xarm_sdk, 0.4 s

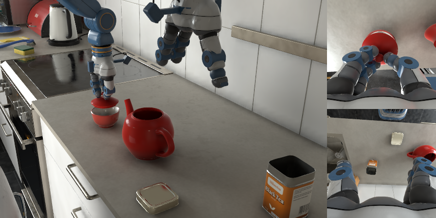R 466 -167 346, 0 0 -100, 0 100 0, 115, tips 0 -72 116, 15 70 117, -15 70 117. L 520 356 115, 0 0 -100, 0 -100 0, 6, tips 0 15 115, 17 -14 117, -16 -13 116. Camera 107 -660 528, 48 78 -40, 85 -52 0
right.set_servo_cartesian([466.0, -166.8, 346.1, -180.0, -0.1, 180.0])
right.set_gripper_position(850)
right.move_thumb(0.0, -71.6, 115.8)
right.move_index(15.3, 70.4, 117.4)
right.move_middle(-15.3, 70.4, 117.4)
left.set_servo_cartesian([520.0, 356.3, 114.9, -180.0, 0.0, -0.1])
left.set_gripper_position(46)
left.move_thumb(0.0, 15.1, 115.0)
left.move_index(16.7, -14.5, 117.0)
left.move_middle(-16.0, -13.0, 116.5)

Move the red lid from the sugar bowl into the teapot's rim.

right.set_servo_cartesian([465.9, -166.9, 346.1, -180.0, 0.0, 180.0])
left.set_servo_cartesian([520.1, 356.8, 130.6, -180.0, 0.0, 0.0])
left.set_gripper_position(0)
left.move_thumb(0.0, 11.1, 113.0)
left.move_index(13.2, -10.0, 115.1)
left.move_middle(-13.0, -10.0, 115.5)
